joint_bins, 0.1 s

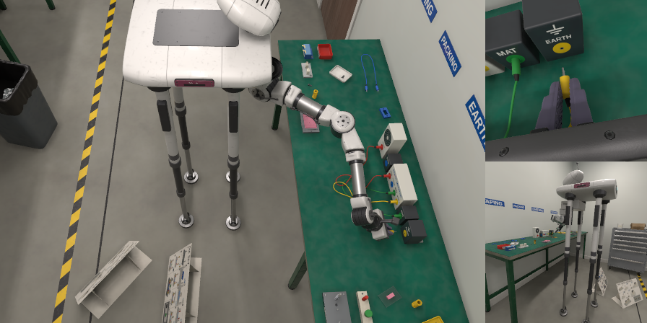R joints 29 93 109 61 123 79 -100, 739 -548 864, 70 2 -72, 3 -100 0, 11. Torso joints 622. Base. Camera 96 -1126 2375, 3 51 -86, 100 -1 3

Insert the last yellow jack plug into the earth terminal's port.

129 126 128 123 129 125 130 0 128 128 128 128
